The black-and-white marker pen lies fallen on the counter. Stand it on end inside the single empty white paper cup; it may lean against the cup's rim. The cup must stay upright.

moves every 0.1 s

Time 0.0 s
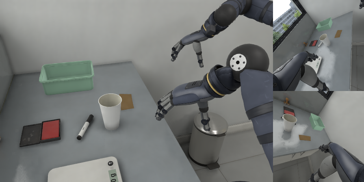C534 R551603455500600500413500550096t515488623i521606624m504606625r487607622l472604602e618559511 L531599362500600500587500450096t515512623i521394624m504394625r487393622l472396602e577596288

hold
Lm500502500
Li498500500m500519499r500511501l500502501
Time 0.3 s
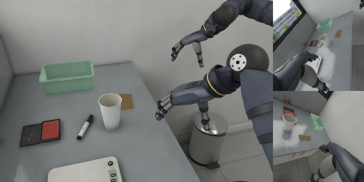C534 R551603455500600500413500550096t515488623i521606624m504606625r487607622l472604602e618559511 L531599362500600500587500450096t515512623i521394624m504395625r487393622l472396602e577596288

Li496500500m500544485r500542494l502524507
Li495500500m501555462r502563467l506554496
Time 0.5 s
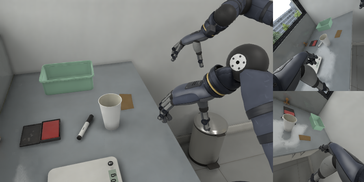C534 R551603455500600500413500550096t515488623i521606624m504606625r487607622l472604602e618559511 L531599362500600500587500450086t515512623i518395624m504428617r487423620l473411608e577596288

Lm502541456r503551448l507561468
Li498500500m502517469r502523457l505538455
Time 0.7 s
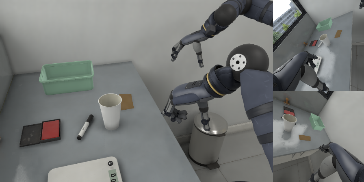C534 R551603455500600500413500550096t515488623i521606624m504606625r487607622l472604602e618559511 L531599362500600500587500450072t515512623i516396624m505455585r490460581l478459586e577596288

Ll501511465
Lm500501494l500500486
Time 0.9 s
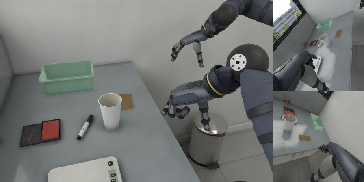C534 R551603455500600500413500550096t515488623i521606624m504606625r487607622l472604602e618559511 L531599362500600500587500450072t515512623i516395624m506456578r490460571l478462564e577596288

R500500500 L500500500t500499500i500501500m500500496r500499495l500499494
L496502502t500491501i500509501
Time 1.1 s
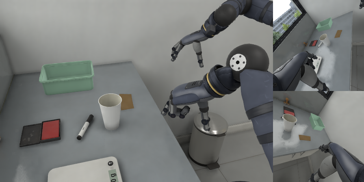C534 R551603455500600500413500550096t515488623i521606624m504606625r487607622l472604602e618559511 L531599362500600500587500450070t515511623i516396624m506456575r490460568l478461561e577596288

L489504504501499499500t500487501i500511501
L477508509503498499500t500485501i500515501
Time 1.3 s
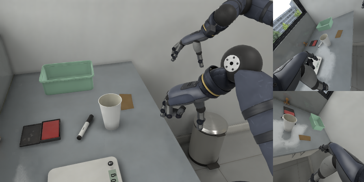C534 R551603455500600500413500550096t515488623i521606624m504606625r487607622l472604602e618559511 L528600363501600501587500451056t515502624i516405625m506456575r490460566l478461560e577595288

L465513514505497499500t500487500i500514500
L464514514505496499500t500487500i500513500
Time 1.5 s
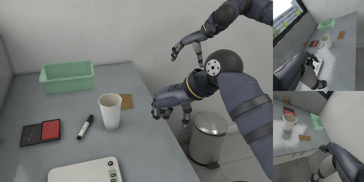C534 R551603455500600500413500550096t515488623i521606624m504606625r487607622l472604602e618559511 L520603366502600505588500453043t515494624i516415625m506456575r490460566l478461560e575590288

L472511510504497499500t500486500i500512500
L480508508503498500500t500487500i500512500e495472499
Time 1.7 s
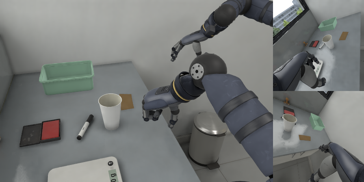C534 R551603455500600500413500550096t515488623i521606624m504606625r487607622l472604602e618559511 L514605368503600507589500455031t515485624i516422625m506456575r490460566l478461560e574583287

L482507507503498500500t500490500i500505500e493483503
L479508507503497500500t500498500i500505500e488513511
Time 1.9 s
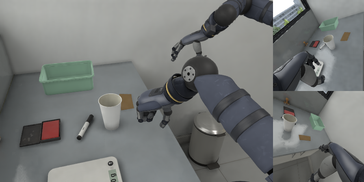C534 R552603455500600500413500550096t515488623i521606624m504606625r487607622l472604602e618559511 L511607369503600509590501457023t515479624i516426625m506456575r490460566l478461560e573579287

L470512512505496499500t500498500
L461518516505496498500t500498499i500505499m500500499l501500499
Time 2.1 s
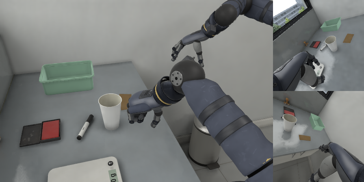C534 R552603455500600500413500550096t515488623i521606624m504606625r487607622l472604602e618559511 L504610372504599513591501459022t515479624i516428625m506456575r490460566l478461560e568587292

L457520517505496498500t501485497i501515497m500500497r500500498l501500498
L457519517505496499500t500496499i500504499m500500499r500500499l500500499
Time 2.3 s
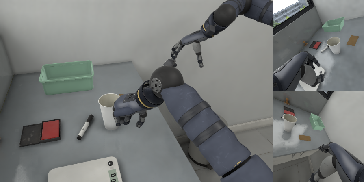C534 R551603455500600500413500550096t515488623i521606624m504606625r487607622l472604602e618559511 L494614376506598517593501462010t516472623i516436624m506456573r490460565l479461559e563595299

L458519516505496499500t501488498i501511498m500500498r500500498l500500498
L458520516505495499500t499507502i499491502m500500502r500500501l500500501
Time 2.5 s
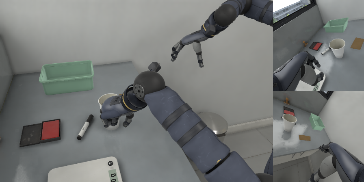C534 R552603456500600500413500550096t515488623i521606624m504606625r487607622l472604602e618559511 L485618380507598520594501465006t516469623i516439623m506456572r490460565l478461558e559600307

L458522515506495499500
L458523515506495499500
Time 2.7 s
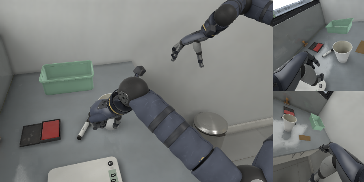C534 R551603455500600500413500550096t515488623i521606624m504606625r487607622l472604602e618559511 L476623384507597525595501468017t515475624i515430625m506456574r490460566l479461559e555604315

L458523515505495499500
L459524515505495499500
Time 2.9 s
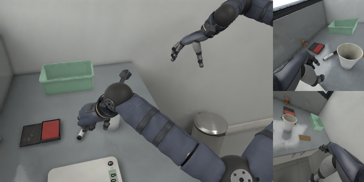C534 R551603455500600500413500550096t515488623i521606624m504606625r487607622l472604602e618559511 L467628387508595529596501471020t515477625i515429626m506456574r490460566l479461560e552606323

L459525514506495499500
L460526513506495499500
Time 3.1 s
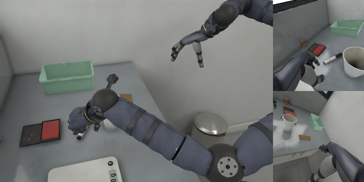C534 R551603455500600500413500550096t515488623i521606624m504606625r487607622l472604602e618559511 L458633391509594533597500474020t515477625i515429626m506456574r490460566l479461560e548606331

L462526512505495499500
L466526510504495499500
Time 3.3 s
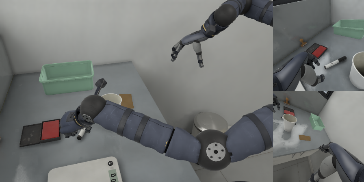C534 R551603455500600500413500550096t515488623i521606624m504606625r487607622l472604602e618559511 L450639394509592537597500477020t515477625i515429626m506456574r490460566l479461560e545604341

L476520507503496500500
L486513504502497500500
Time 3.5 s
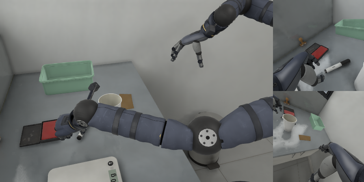C534 R551603456500600500413500550096t515488623i521606624m504606625r487607622l472604602e618559511 L446643396509592539598499479020t515477625i515429626m506456574r490460566l479461560e542601349

L493506500
hold
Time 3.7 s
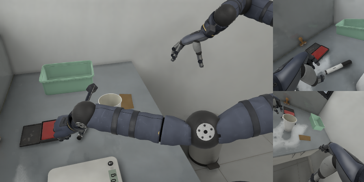C534 R551603456500600500413500550096t515488623i521606624m504606625r487607622l472604602e618559511 L445643396509591540598499480020t515477625i515429626m506456574r490460566l479461560e541599352

hold
hold
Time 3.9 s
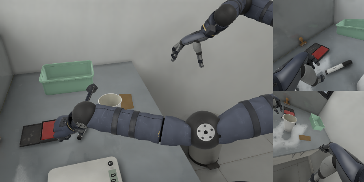C534 R551603455500600500413500550096t515488623i521606624m504606625r487607622l472604602e618559511 L445643396509591539598500480020t515477625i515429626m506456574r490460566l479461560e541599352

hold
hold
L501505503t501499500i500502500
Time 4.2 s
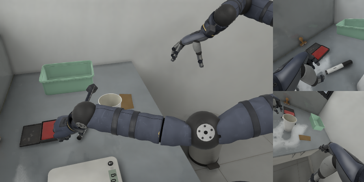C534 R551603455500600500413500550096t515488623i521606624m504606625r487607622l472604602e618559511 L445643396508592539598500480020t515477625i515429626m506456574r490460566l479461560e541599352

L502512507501499501500
L504518511t500499500
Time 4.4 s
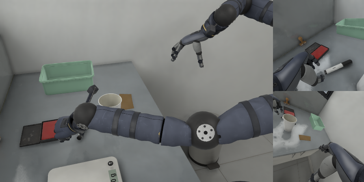C534 R551603455500600500413500550096t515488623i521606624m504606625r487607622l472604602e618559511 L445646397508591540598500481019t515477625i515430626m506456574r490460566l479461560e542600352

L504520513
L503519512
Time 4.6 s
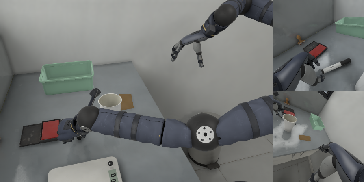C534 R551603455500600500413500550096t515488623i521606624m504606625r487607622l472604602e618559511 L446650400507591540598501481018t515476625i515430626m506456574r490460566l479461560e543602354

L502514509
L501509506
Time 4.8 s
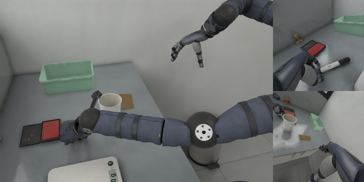C534 R551603456500600500413500550096t515488623i521606624m504606625r487607622l472604602e618559511 L446654402507591540598501481018t515476625i515430626m506456574r490460566l479461560e543603356

L501505503
hold
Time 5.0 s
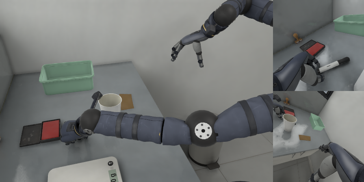C534 R551603455500600500413500550096t515488623i521606624m504606625r487607622l472604602e618559511 L446654402507591540598501481018t515476625i515430626m506456574r490460566l479461560e543603357

hold
hold
Lt500495500i499505500
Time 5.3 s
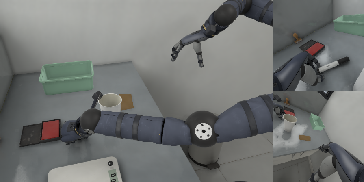C534 R552603455500600500413500550096t515488623i521606624m504606625r487607622l472604602e618559511 L446655403507591540598501481018t515476625i515430626m506456574r490460566l479461560e543603357

hold
Lt500495500i500506500
